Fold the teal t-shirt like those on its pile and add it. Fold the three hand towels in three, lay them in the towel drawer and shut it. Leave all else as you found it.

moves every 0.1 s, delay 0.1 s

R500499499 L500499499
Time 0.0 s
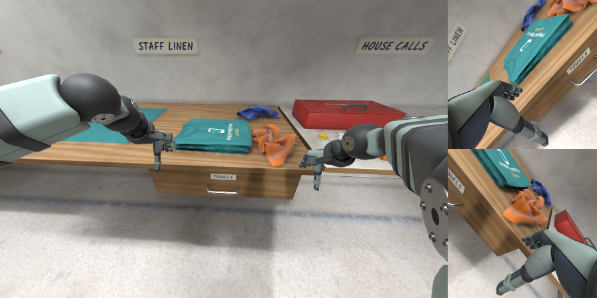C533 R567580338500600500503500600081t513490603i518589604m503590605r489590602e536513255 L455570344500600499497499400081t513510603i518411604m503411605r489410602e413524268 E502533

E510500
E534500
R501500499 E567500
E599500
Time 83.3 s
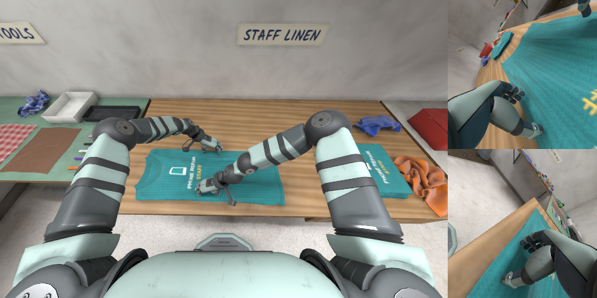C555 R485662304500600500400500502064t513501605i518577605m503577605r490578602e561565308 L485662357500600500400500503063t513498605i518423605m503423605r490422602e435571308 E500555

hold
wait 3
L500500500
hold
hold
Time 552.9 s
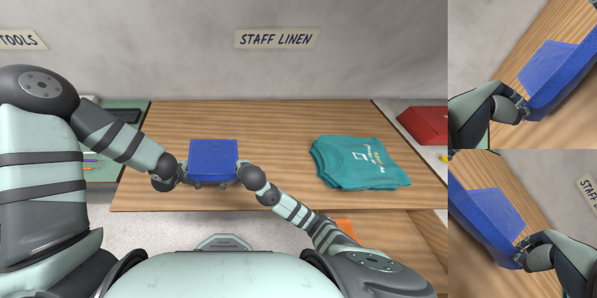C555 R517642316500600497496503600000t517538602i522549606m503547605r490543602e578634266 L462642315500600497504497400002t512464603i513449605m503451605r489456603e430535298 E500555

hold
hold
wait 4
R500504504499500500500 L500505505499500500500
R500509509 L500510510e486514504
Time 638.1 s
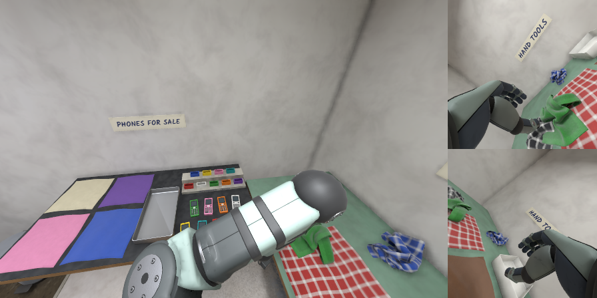C532 R613636241538582543553443562044t512511605i517567605m503567605r489568602e584554230 L559636326554582519422557474043t512489605i518433605m503433605r489432602e542554296 E558532

B506511502
B504507501
B502503501
hold
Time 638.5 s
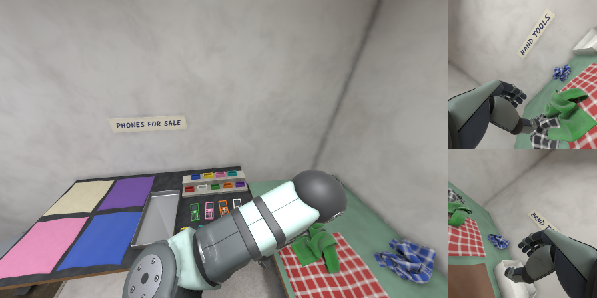C532 R612636241538582543553443562044t512511605i517567605m503567605r489568602e584554230 L559636326554582519422557474043t512489605i518433605m503433605r489432602e541554296 E558532

hold
hold
hold
hold
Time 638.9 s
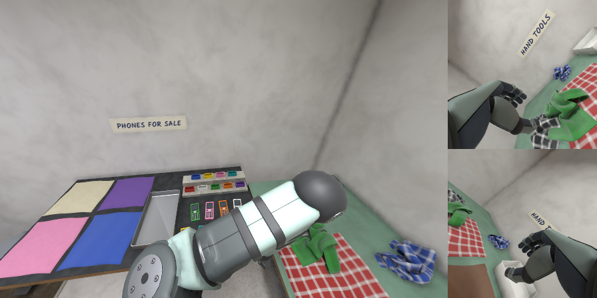C532 R613636242538582544553442562044t512511605i517567605m503567605r489568602e583554231 L559636326554582519422557474043t512489605i518433605m503433605r489432602e541554297 E558532

E496502
E477509
E446520
E412532
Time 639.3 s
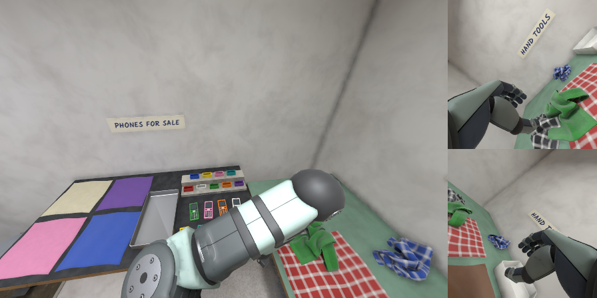C532 R612636244537582544552443563044t512511605i517567605m503567605r489568602e583554233 L556636327554582520423557472043t512489605i518433605m503433605r489432602e540553297 E557532

E386541
E376545
E384542
E409533
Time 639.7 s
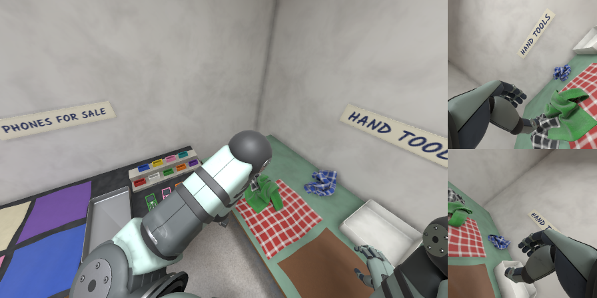C541 R595632290515582555522443579044t512511605i517567605m503567605r489568602e574550268 L510632343541582540441557443043t512489605i518433605m503433605r489432602e507550308 E532541

E445520
hold
hold
hold
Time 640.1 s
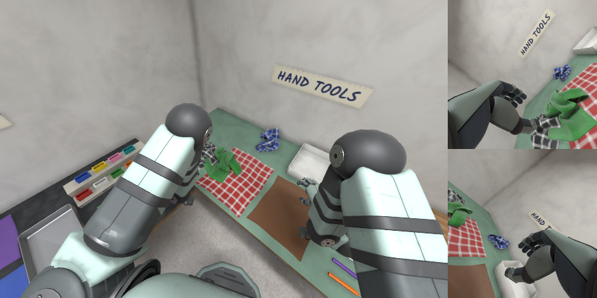C548 R572630317497582557496443582044t512511605i517567605m503567605r489568602e558548289 L474630341526582551462557427043t512489605i518433605m503433605r489432602e482548308 E514548

hold
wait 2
B500500502
B501501512
B502503529
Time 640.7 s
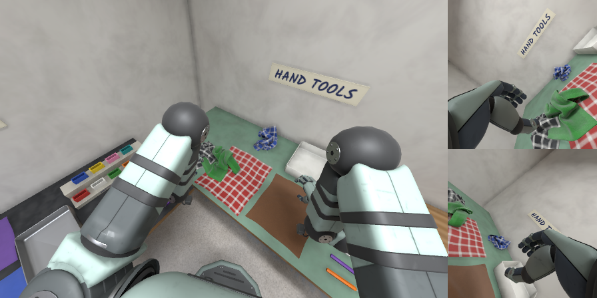C548 R571630318497582557496443582044t512511605i517567605m503567605r489568602e558548290 L474630341526582551462557427043t512489605i518433605m503433605r489432602e482547308 E514548

B502504546
B503505557
B503506561
B503506556
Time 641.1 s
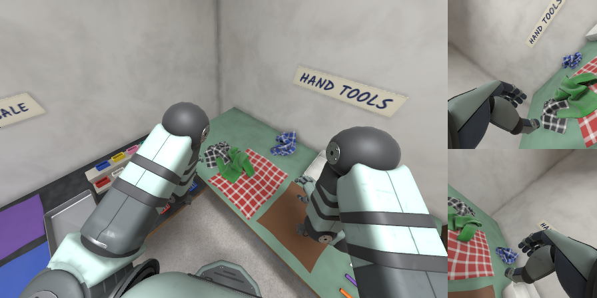C548 R571630318497582557496443582044t512511605i517567605m503567605r489568602e559548288 L474630341526582551462557427043t512489605i518433605m503433605r489432602e484548308 E514548

B502504544
B501502527
hold
hold
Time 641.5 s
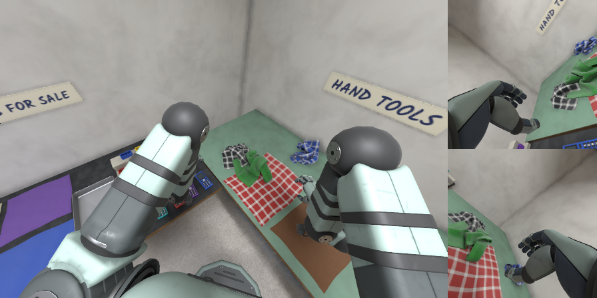C548 R571630317497582557496443582044t512511605i517567605m503567605r489568602e559548289 L474630341526582551462557427044t512489605i518433605m503433605r489432602e483547307 E514548

hold
hold
hold
hold
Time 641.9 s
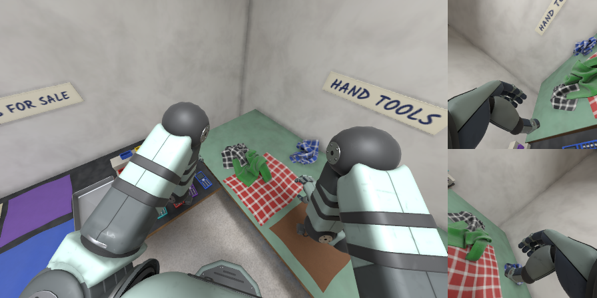C548 R571630318497582557496443582044t512511605i517567605m503567605r489568602e557548290 L474630341526582551462557427044t512489605i518433605m503433605r489432602e482547308 E514548

hold
hold
hold
R498500499
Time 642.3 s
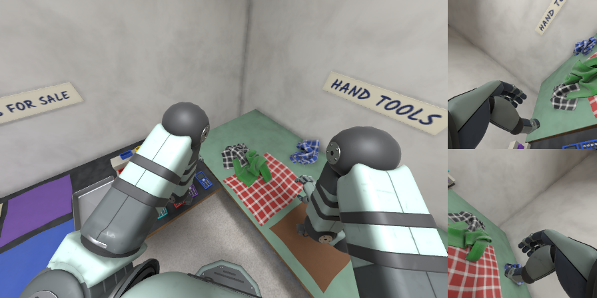C548 R571630318497582557496443582044t512511605i517567605m503567605r489568602e557548290 L474630341526582551462557427044t512489605i518433605m503433605r489432602e482548308 E514548

R495503500500499500500
R489508501501498501500
R482512502501497502500
R475516503501497503500
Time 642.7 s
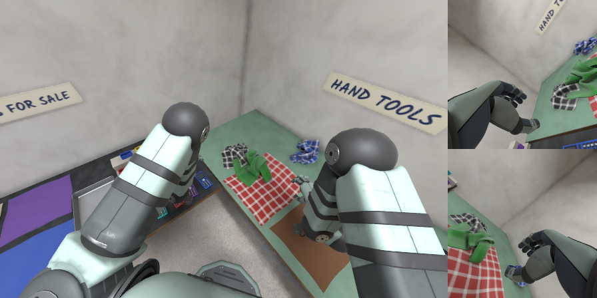C548 R568632318495581558495442581044t512511605i517567605m503567605r489568602e558549290 L474630341526582551462557427044t512489605i518433605m503433605r489432602e482547308 E514548

R468520504501496503500
R462522504502496504500
R455522504502496505500
R449521504502497506500
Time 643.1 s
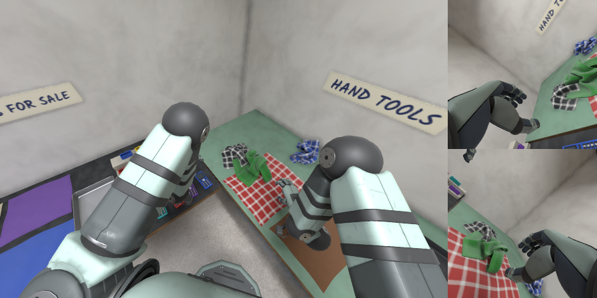C548 R553641321488580559493440580044t512511605i517567605m503567605r489568602e559555292 L474630341526582551462557427044t512489605i518433605m503433605r489432602e482547308 E514548

R444519504502498507500
R440516504503500508500
R438512505503502508500e499528503
R439506507502503508500
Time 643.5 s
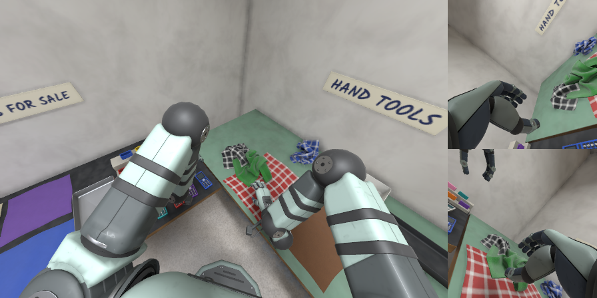C548 R529649323479576562499437577044t512511605i517567605m503567605r489568602e561566294 L474630341526582551462557427044t512489605i518433605m503433605r489432602e482547308 E514548

R439499509501505509500
R443493512500507509500e499531499
R450488516498509508500e499528498
R458483521497511508500e500527496
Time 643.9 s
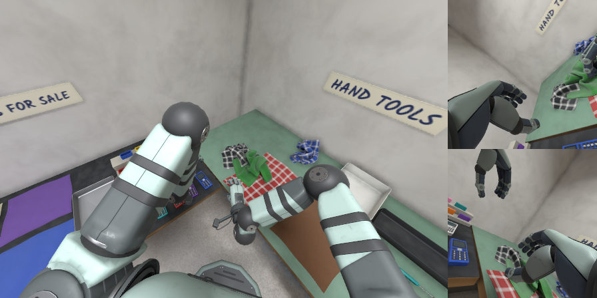C548 R504648329476572565514437576044t512511605i517567605m503567605r489568602e561580294 L474630341526582551462557427044t512489605i518433605m503433605r489432602e482547308 E514548

R469481525495513507500e502528495
R482481529494514506500e503529493
R494482531492514506500e503528492
R505484531491515504500e503528490
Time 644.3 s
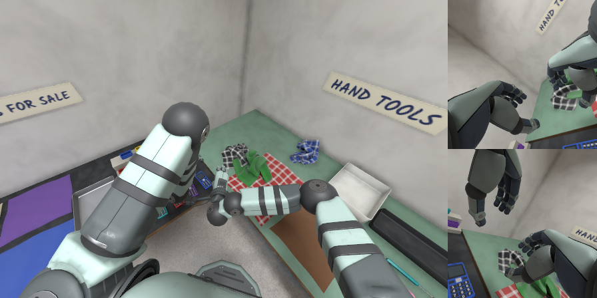C548 R492641340482576562536446576044t512511605i517567605m503567605r489568602e562593291 L474630341526582551462557427044t512489605i518433605m503433605r489432602e482547308 E514548

R516488527490515502500
R525493522489515500500
R531498517487514499500
R535504512485514499500
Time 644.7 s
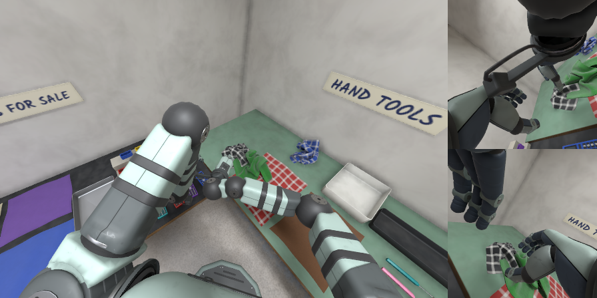C548 R500638351493585552554460574044t512511605i517567605m503567605r489568602e563606287 L474630341526582551462557427044t512489605i518433605m503433605r489432602e482547308 E514548

R538510508484513499500e502521487
R538515503483511500500e503519487
R538518499483510500500e502517487
R535519496483508500500
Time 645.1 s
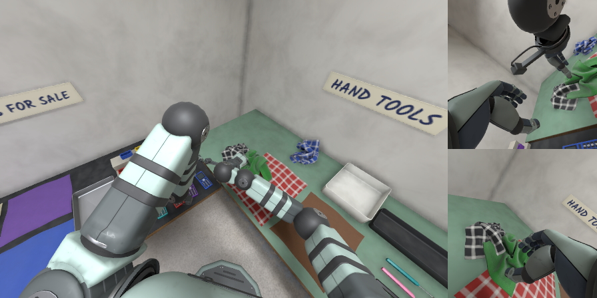C548 R516643354501596529567478571044t512511605i517567605m503567605r489568602e563616281 L474630341526582551462557427044t512489605i518433605m503433605r489432602e482548308 E514548

R531519494485506501500
R526518493487505501500
R521515493489504501500
R516511493492503501500
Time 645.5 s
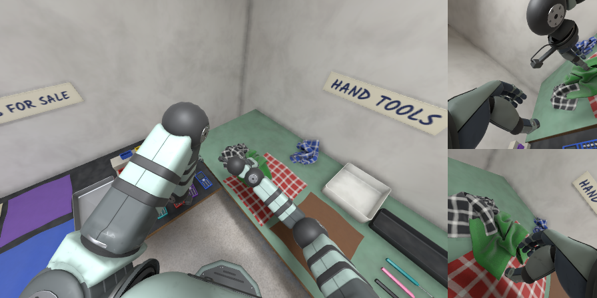C548 R529652351501600507574494567044t512511605i517567605m503567605r489568602e563622276 L474630341526582551462557427044t512489605i518433605m503433605r489432602e482548308 E514548

R511508494495502501500
R505504496497501500500
hold
R500499499
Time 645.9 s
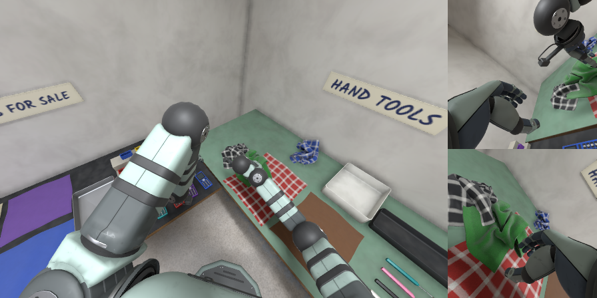C548 R533655349500600500575500566044t512511605i517567605m503567605r489568602e563624274 L474630341526582551462557427044t512489605i518433605m503433605r489432602e482548308 E514548

hold
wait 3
R501499499
hold
hold
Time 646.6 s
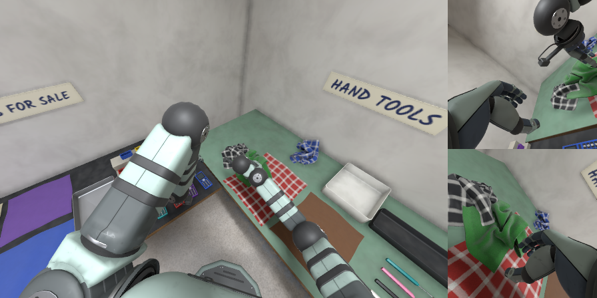C548 R533655349500600500575500566044t512511605i517567605m503567605r489568602e563624274 L474630341526582551462557427044t512489605i518433605m503433605r489432602e482548308 E514548

R499508501i500501500m500501500r500501500
R498517502t500498500i500502500m500502500r500502500
R498521502
R498521503
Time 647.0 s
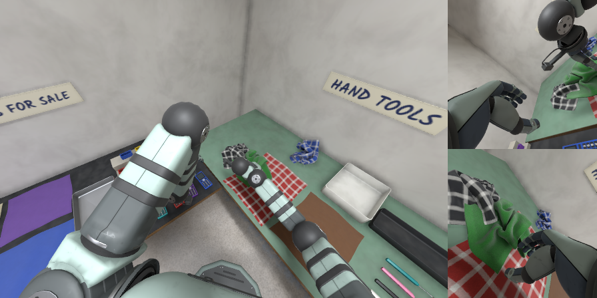C548 R532660350500600500575500566046t512510605i517568605m503569605r489569602e563624274 L474630341526582551462557427044t512489605i518433605m503433605r489432602e482548308 E514548

R498521503r500501500
R498521502t500499500i500501500m500501500r500501500
R498520502500500501500r500501500
R498519502
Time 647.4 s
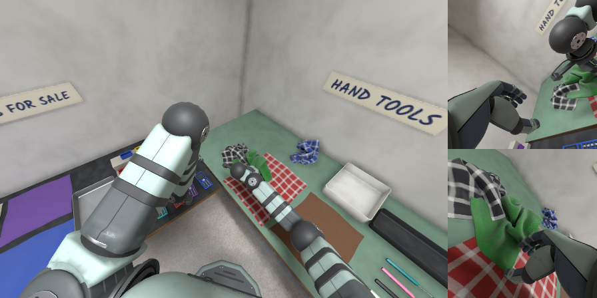C548 R532669351500600500575500566048t512509605i518569605m503570605r489570602e561624274 L474630341526582551462557427044t512489605i518433605m503433605r489432602e482548308 E514548

R499513501
R500507500
R501505499
R500504499
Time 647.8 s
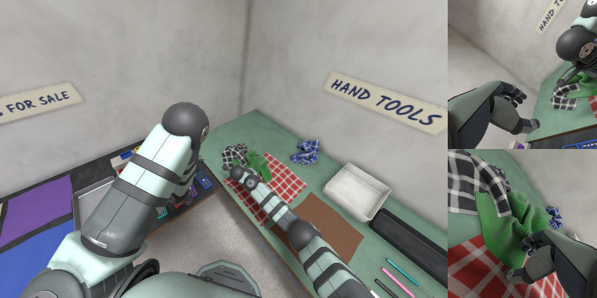C548 R531675352500600500575500566048t512509605i518570605m503570605r489570602e559624275 L474630341526582551462557427044t512489605i518433605m503433605r489432602e482547308 E514548

R500504499
R500504499
hold
hold
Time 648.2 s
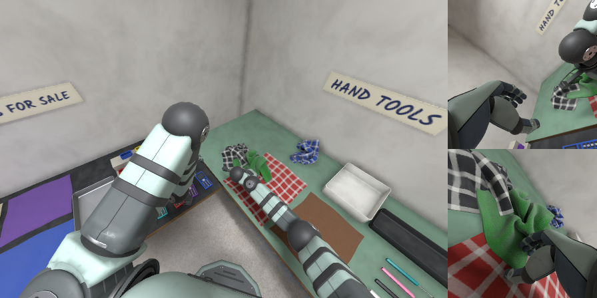C548 R531677352500600500575500566048t512509605i518570605m503570605r489570602e559624275 L474630341526582551462557427044t512489605i518433605m503433605r489432602e482547308 E514548

hold
R501501499i500501501
R500502499
R500502499m500501501
R500503499
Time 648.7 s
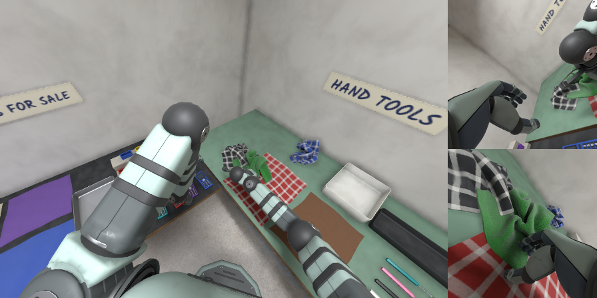C548 R531677353500600500575500566049t512509605i517570606m503570605r489570602e559624275 L474630341526582551462557427044t512489605i518433605m503433605r489432602e482548308 E514548

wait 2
Rt500502500i500498500m500498500r500498500
Rt500505500r500495500
Rt500501500i500500499m500499500r500499500
Rt500503499i500499499m500499500r500498500
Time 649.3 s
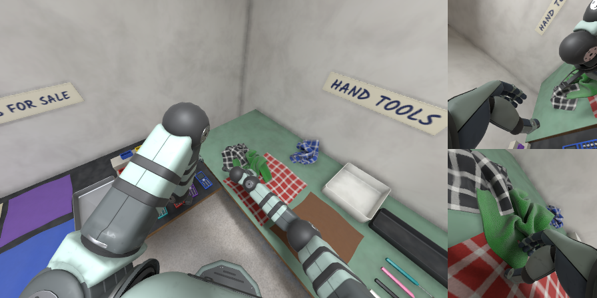C548 R531677353500600500576500566046t512511605i517569606m503569605r489568602e559624275 L474630341526582551462557427044t512489605i518433605m503433605r489432602e482548308 E514548

Rt501509499i500495500m500497500r500496500
Rt500501500i500497500r500499500
Rt500505500i500496500m500498500r500497500
Rt500509499i500493500m500496500r500496500
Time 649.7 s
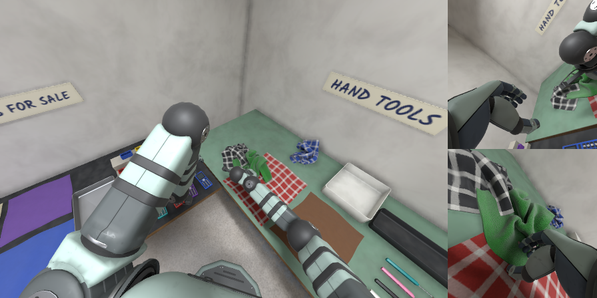C548 R531677353500600500576500566039t513516604i517567605m503567605r489565602e559624275 L474630341526582551462557427044t512489605i518433605m503433605r489432602e482548308 E514548

Rt501516497i500490499m500495500
Rt501518495i500487498m500493499r500496500
Rt501516495i500487497m500492499r500496500
Rt500506499i500493499r500495500
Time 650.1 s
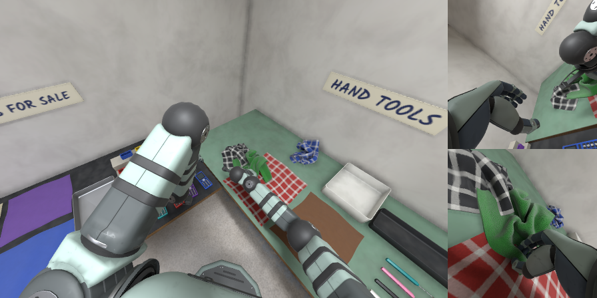C548 R531677353500600500575500566014t514532601i517557604m503561604r489561602e559624275 L474630341526582551462557427044t512489605i518433605m503433605r489432602e482548308 E514548

Rt500501501r500495500
Rt500496502m500499501r500496500
Rt500499501m500498501r500496500
Rt500498501i500498500
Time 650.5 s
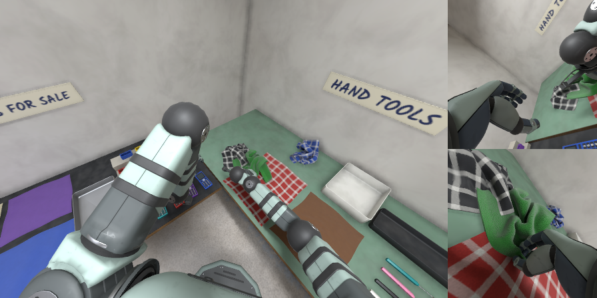C548 R531677353500600500575500566009t514534601i517553604m503557603r489555602e559624275 L474630341526582551462557427044t512489605i518433605m503433605r489432602e482548308 E514548

Rt500505498i500495499m500497500r500498500
Rt501508497i500494499m500497500r500498500
Rt502515493i500490497m500495499
Rt502516493i500489497m500495499r500498500
Rt502516492i500488496m501495499
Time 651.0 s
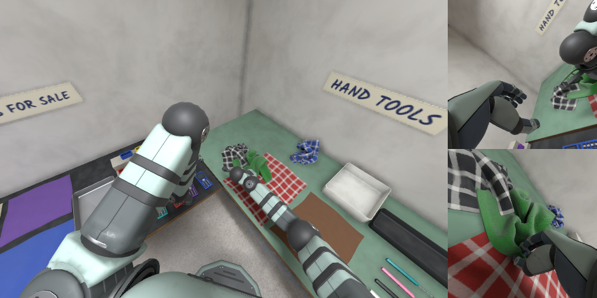C548 R531677353500600500575500566004t514536601i517551604m503553603r489552602e559624275 L474630341526582551462557427044t512489605i518433605m503433605r489432602e482548308 E514548

Rt502516492i500487496m501495499r500498500
R500501499t502517492r500498500
Rm500495499r500498500
Rt501518491i499486495m500495499r500498500
Rm500494499r500498500
Ri498485494m500494498
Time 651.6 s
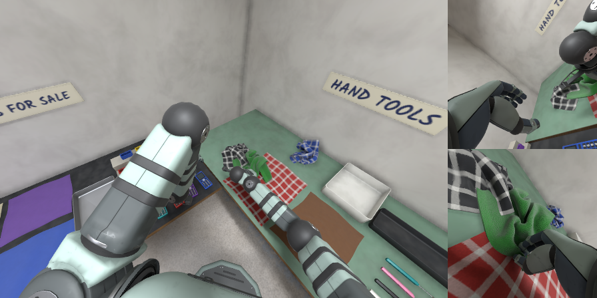C548 R531677353500600500576500566000t515537601i518550605m504549604r489548602e559624275 L474630341526582551462557427044t512489605i518433605m503433605r489432602e482548308 E514548

R500501498t501519490
R500501498r500499500
hold
Ri501484494
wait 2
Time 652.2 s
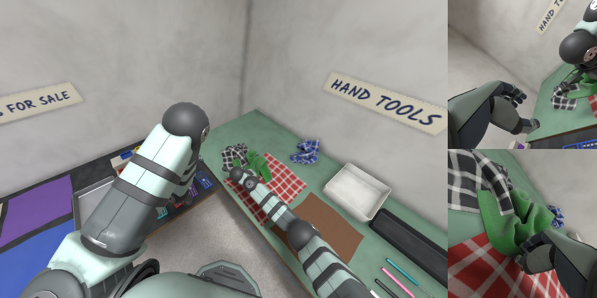C548 R531677353500600500575500566000t514537601i518551605m503549604r489546602e559624275 L474630341526582551462557427044t512489605i518433605m503433605r489432602e482548308 E514548

Rm500494498r500499500
hold
R500499499t502520490
R501494499500499499500
R502489499501499499500i498484494
R502487499501499499500t501520489m501493497r500499500
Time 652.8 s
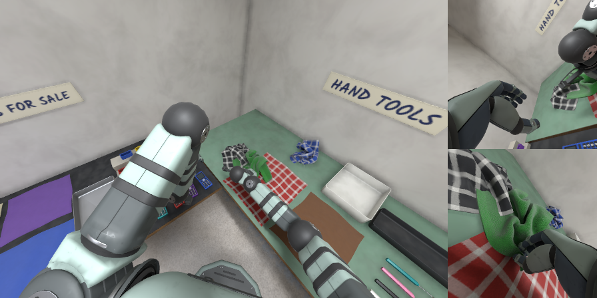C548 R531675352501600500575499566000t515538602i519551605m503549604r489546602e559624275 L474630341526582551462557427044t512489605i518433605m503433605r489432602e482548308 E514548

R502487499501499499500i498483493
R502487499501499499500t502521489
R501487499501499500500
R502488499501499500500i498483493
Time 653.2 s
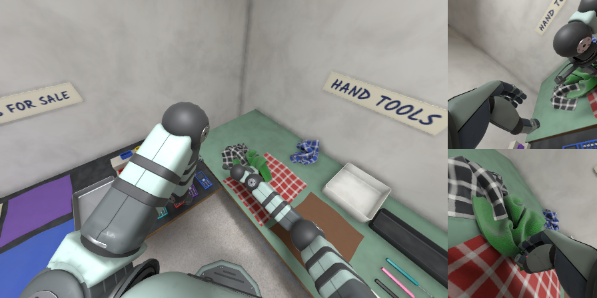C548 R532670353502600502574497567000t515538602i519550605m504548604r489545602e561624275 L474630341526582551462557427044t512489605i518433605m503433605r489432602e482547308 E514548

R503486499501498499500
R504482500502497498500i498482493r500499500
R505479501503496497500m500493497
R505478501503496497500
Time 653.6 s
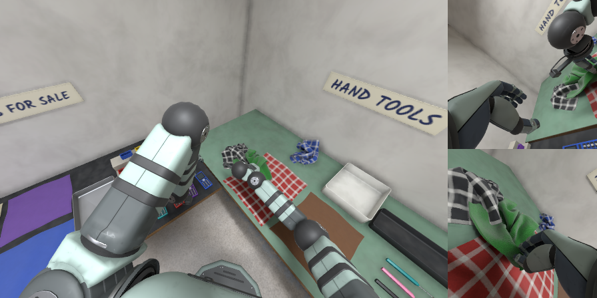C548 R533664353504600504571495570000t514538602i517551605m504548605r489544602e564623275 L474630341526582551462557427044t512489605i518433605m503433605r489432602e482547308 E514548

R505478501503496498500
R505478501503496498500
R505479501503496498500t502522488
R505479500503496498500
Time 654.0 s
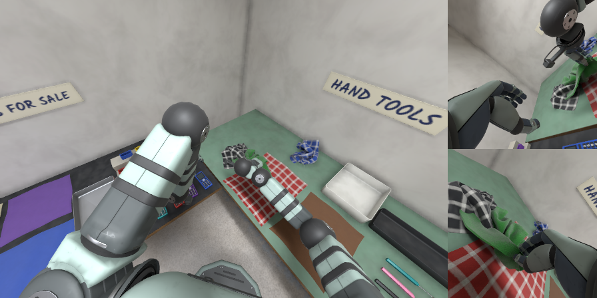C548 R536653354507599510566488574000t514538602i517551606m504548605r489544602e568621275 L474630341526582551462557427044t512489605i518433605m503433605r489432602e482548308 E514548

R505479500503496498500
R506479501503497497500i500481492
R505478501503497497500m500493496
R505478501503496498500
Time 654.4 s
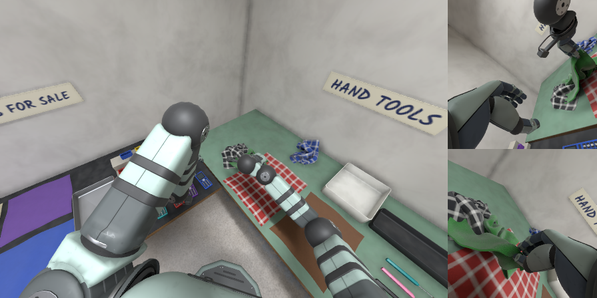C548 R538644355510598514562482577000t516538602i524548605m504548605r489544602e571620276 L474630341526582551462557427044t512489605i518433605m503433605r489432602e482548308 E514548

R505479501503496498500i492484493m500492496r500499500
R505479500503496498500i491486494
R505478500503496497500i494484493
R505478501503496497500i499482492
